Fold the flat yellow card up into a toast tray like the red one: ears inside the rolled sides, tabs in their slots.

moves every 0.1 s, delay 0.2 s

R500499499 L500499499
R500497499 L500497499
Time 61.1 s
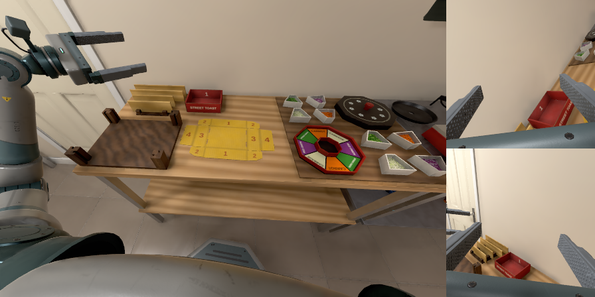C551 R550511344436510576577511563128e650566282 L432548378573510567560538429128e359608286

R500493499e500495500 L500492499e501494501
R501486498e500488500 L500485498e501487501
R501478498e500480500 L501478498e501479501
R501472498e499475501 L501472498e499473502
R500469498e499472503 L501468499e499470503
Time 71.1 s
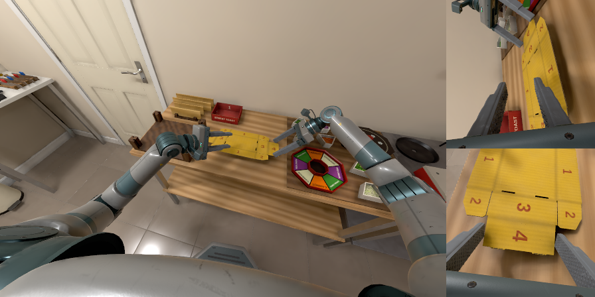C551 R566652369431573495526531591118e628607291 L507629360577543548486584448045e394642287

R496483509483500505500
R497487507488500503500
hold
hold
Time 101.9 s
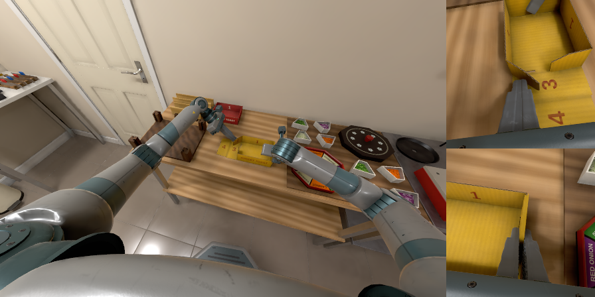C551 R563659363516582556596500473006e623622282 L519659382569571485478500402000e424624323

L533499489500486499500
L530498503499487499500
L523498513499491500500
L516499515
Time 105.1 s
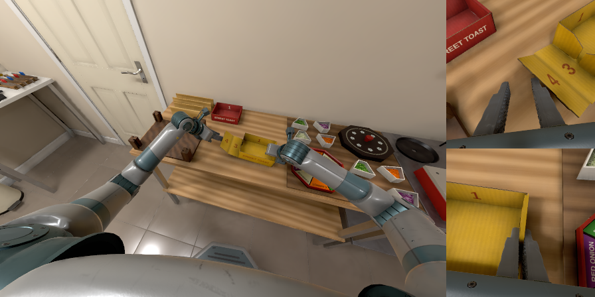C551 R564659363509581557596509472006e626622278 L500652386553574541568492427036e409638304

R499500499498500494500 L529487482491479497500
L526492482492479496500e546513497
R500499500500500499500 L522495484492479496500e543512495
L519499486492479495500e533508497
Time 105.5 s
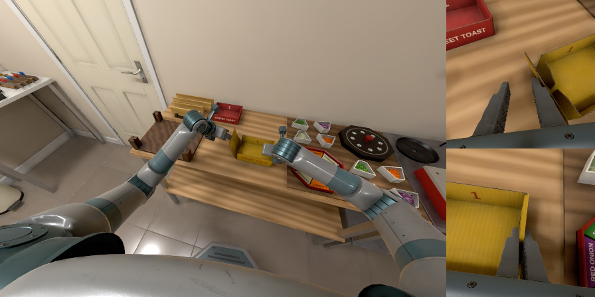C551 R563659363515582556596500473006e623622282 L508647381547576545582483445036e419641305

R499499499 L516500489492481495500e522501502
R499499499 L513501492495485496500e513497505
L511500494497490498500e508496507
L511500495e504495508
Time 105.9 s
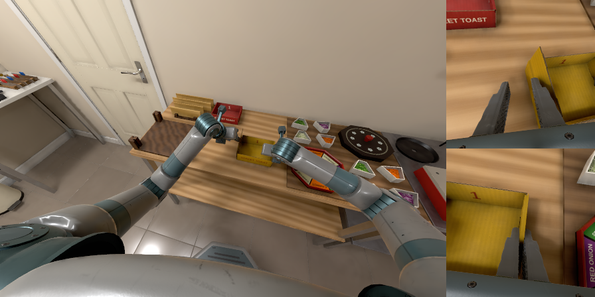C551 R563660363516582556596500473006e623622282 L515647377539578549591473470036e432644305

L513501495e503495508
L514504495e501495507
L515505494e500495506
L515507494e499494507
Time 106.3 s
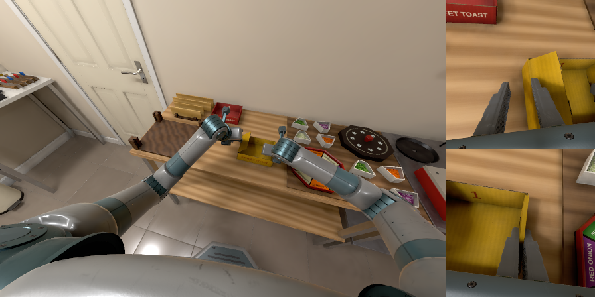C551 R563660363516582555596500472006e623622282 L519647376537578550593473475036e433642307

L515509494e501495506
L514509495500501502500e503495507
L511508496500501504497e505493509
L507509498501500507500e505490512
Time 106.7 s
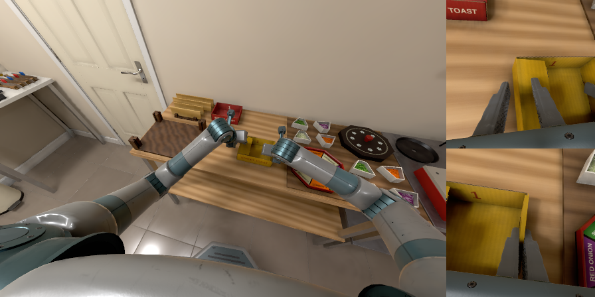C551 R563660363516582556596500472006e623622282 L523650374537578550593473474036e433641309

L502512499502500510495e503488514
L500515499503500511500e501486516
L500517498503501513490e501483519
L499517499503501513490e501480521
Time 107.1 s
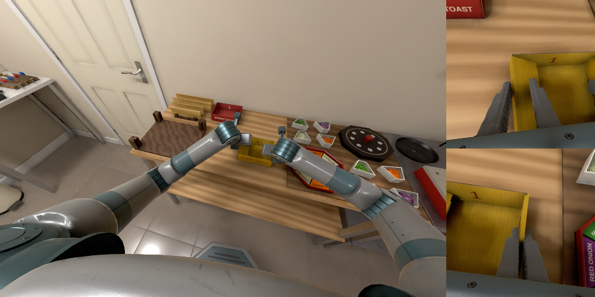C551 R563660363516582556596500472006e623622282 L525653374528580552595483474029e435637314

R497498500 L500515498503501513500e503479521
L498511499502501509500e499481517
L496507500e494485512
L495504500e491489509
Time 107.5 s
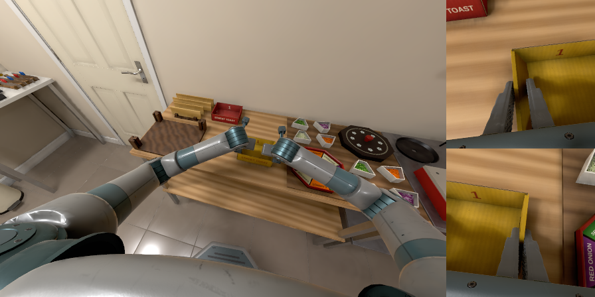C551 R563660363516582555596499472006e623622282 L524658374516581556596499474020e435630321

L494503500499500500496e491491507
Le494494505
hold
L496502500
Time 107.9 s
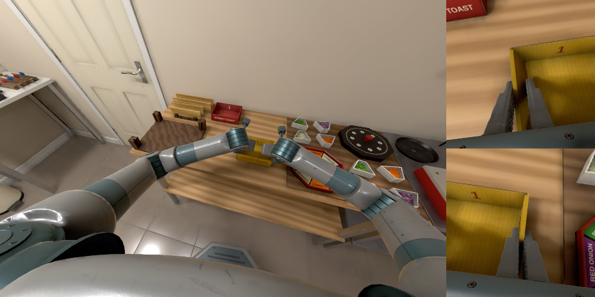C551 R563660363516582556596500472006e622622282 L524658374516582556596499473019e432626323

L496502500500500501491
L496502500500500501491e498496503
L496502500500500501492e498493505
L497502500500500502493
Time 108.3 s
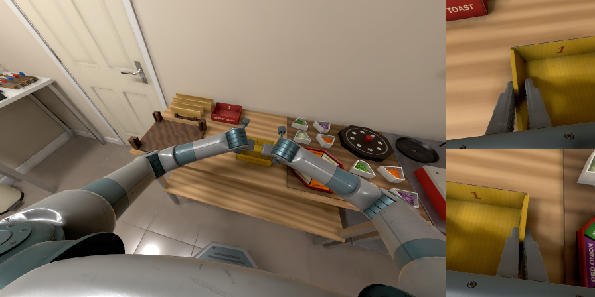C551 R563660363516582556596500472006e623622282 L523658374517581555596499473015e431626324

L498503500500500502494
L499503500500500501495
L500502499
hold
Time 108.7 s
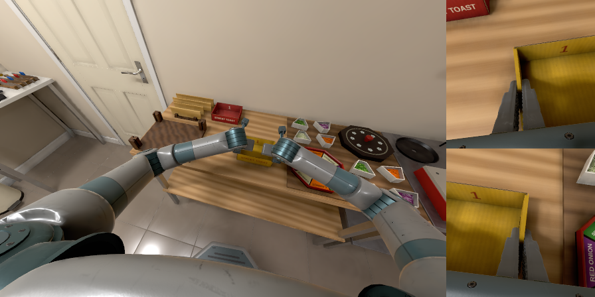C551 R563659363516582556596500472006e623622282 L523658375516581556596500473006e431624325

hold
L500505499499500500505e500498502
L500508499e499496503
L500511499e498494504
L500513499e498495504
L500514499e498498502
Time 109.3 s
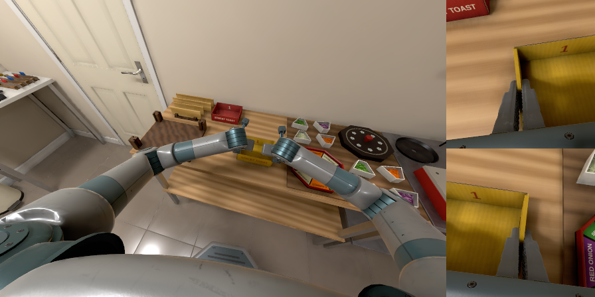C551 R563659363516582556596500472006e623622283 L523658375516581556596500473007e430623326

L500515499
hold
L500512499499499500500
hold
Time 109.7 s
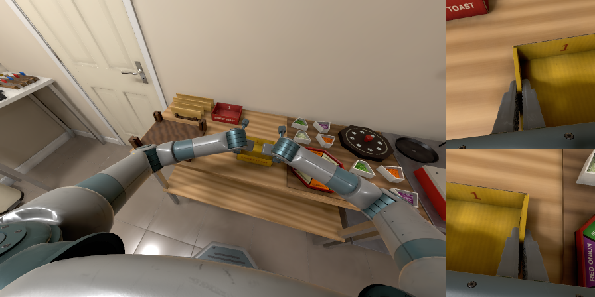C551 R563659364516582556596500472006e623622283 L523660375516581556596500472007e430621328

L500511499
hold
hold
R499498499500500500522 L500503499500500500521
R499494498 L500496499
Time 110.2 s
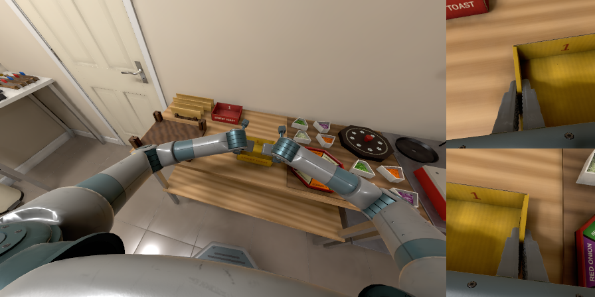C551 R563659364516582556596500472006e623622283 L523660375516581556596500473006e430621328

R500484498e505485509 L499483499e498483511
R502472498500500500509e510474514 L497468499501500500510e496472518
R505460497501496500500e517467512 L493456500501504500500e489467519
R508454496501492500511e522468505 L489453501501508500511e482469516
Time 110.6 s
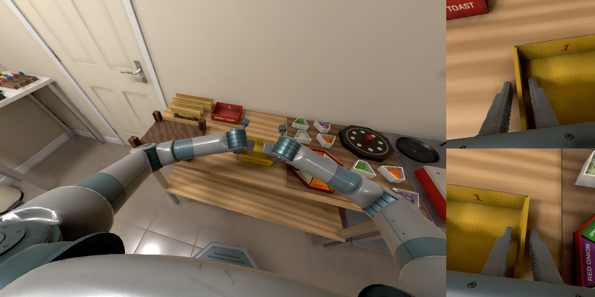C551 R563655363516582556596500472037e624618284 L523656374516581556596500473038e429617329

R516454494501488500500e531468493 L482452504501511499500
R523457492501486500512e537468483 L475457506501513499511
R529467491501485500500e541470472 L470466507501514499500
R528478491502486500500e538474468 L470476507501514499500
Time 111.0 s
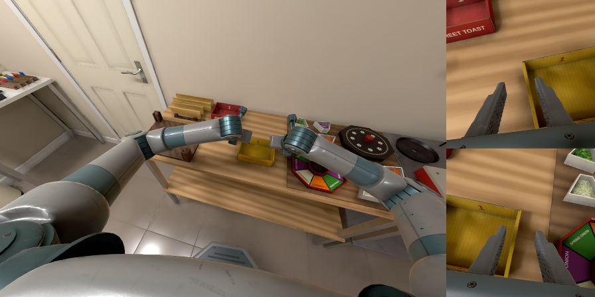C551 R567642362511581558598500481059e630610285 L519643375521581555593500464059e424610333

R520488494501490500500e526483475 L478487504501510500500
R510494497 L488494502
L496498501500502500500
hold
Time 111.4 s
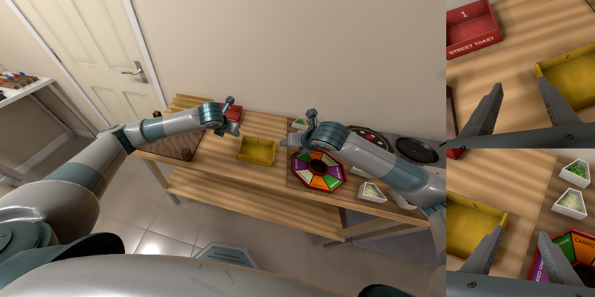C551 R576635359502580560600500497060e644600275 L510635378530580553587500451060e408602333

hold
hold
hold
hold
R499500498
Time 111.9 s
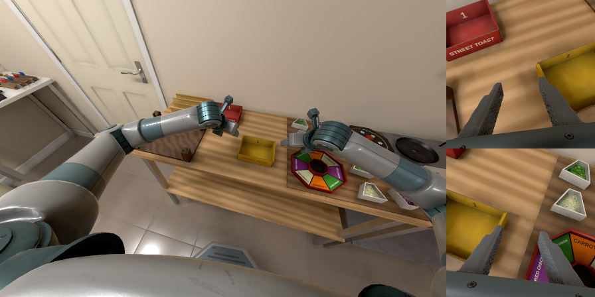C551 R576635359502580560600500497060e644600275 L510635378530580552587500450060e408602333

hold
hold
hold
hold
hold
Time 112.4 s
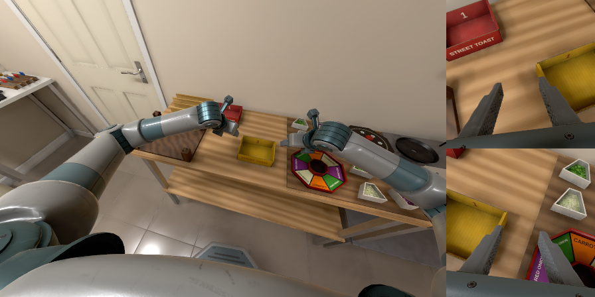C551 R576635359502580560600500497060e644600274 L510635378530580552587500450060e408602333

hold
hold
hold
hold
